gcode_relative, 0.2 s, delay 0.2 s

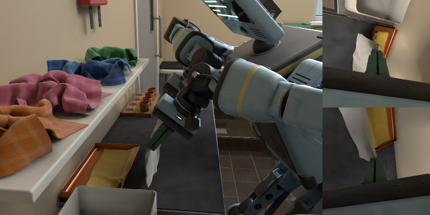R 458 57 161, 60 -14 -79, 77 -18 61, 2. L 510 269 159, 59 -14 -79, 77 -17 61, 2. Base. Camera 560 932 498, -10 -93 -34, -99 11 -1

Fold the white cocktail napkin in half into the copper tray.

T1 G91 G1 X0.0 Y0.0 Z0.0 A0.0 B0.0 C0.0 S0.0
T2 G91 G1 X0.0 Y0.0 Z0.0 A0.0 B0.0 C0.0 S0.0
M100 (base) 0.5 0.6 0.0
